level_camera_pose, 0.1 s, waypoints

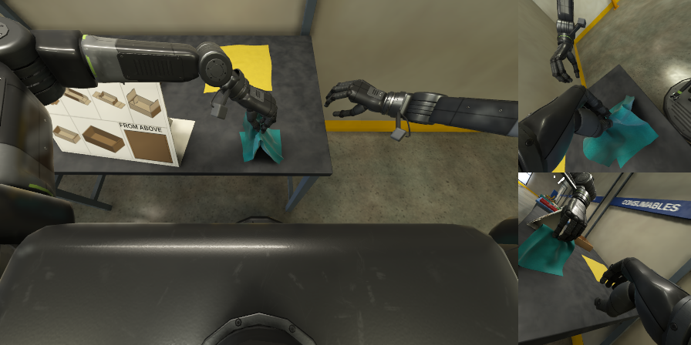R 232 465 417, -51 81 30, -70 -59 41, 29, tips 15 25 124, 21 69 125, 4 69 125, -13 70 121, -28 72 109. L 7 467 341, 0 100 0, -100 0 2, 0, tips 15 -37 125, 21 -50 126, 3 -51 126, -13 -47 122, -28 -49 109. Base. Head 0 66. Camera 573, 0 92 39, 100 0 0
R558616354449581530430441541029t500500500i500500500m500500500r500500500l500500500 L502617335500600500400500502000t500500500i500500500m500500500r500500500l500500500 B500500500 E500500

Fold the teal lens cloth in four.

R558617354450581530430442542029 L502604336499600500400499502000t506457475i497525488m501511494r500499500l500499500 E501498
